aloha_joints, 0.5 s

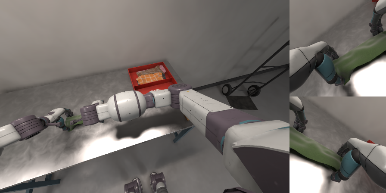R joints 72 12 -90 107 15 -94 91, 544 192 20, 1 1 -100, 100 1 1, 82, tips 21 7 153, 30 109 155, 6 109 155. L joints 73 81 -90 120 26 -43 71, 543 407 20, 0 0 -100, -100 -2 0, 81, tips 21 -7 153, 30 -109 155, 5 -109 154. Torso joints 512. Base. Head -14 54. Camera 163 -18 673, 56 -14 -81, -25 -97 0
[1.267, 1.416, -1.576, 2.101, 0.449, -0.746, 1.245, 0.68, 0.021, -0.007, 0.153, 0.030, -0.109, 0.155, 0.005, -0.109, 0.154, 1.248, 0.207, -1.563, 1.865, 0.269, -1.644, 1.587, 0.69, 0.021, 0.007, 0.153, 0.030, 0.109, 0.155, 0.006, 0.109, 0.155, 0.512, 0.000, 0.000, 0.000, -0.250, 0.951]

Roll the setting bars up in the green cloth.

[1.267, 1.414, -1.577, 2.096, 0.457, -0.744, 1.240, 0.59, 0.021, -0.009, 0.153, 0.030, -0.108, 0.155, 0.006, -0.107, 0.154, 1.249, 0.207, -1.564, 1.863, 0.267, -1.643, 1.587, 0.41, 0.022, 0.030, 0.152, 0.030, 0.095, 0.154, 0.006, 0.100, 0.154, 0.511, 0.000, 0.000, 0.000, -0.248, 0.951]
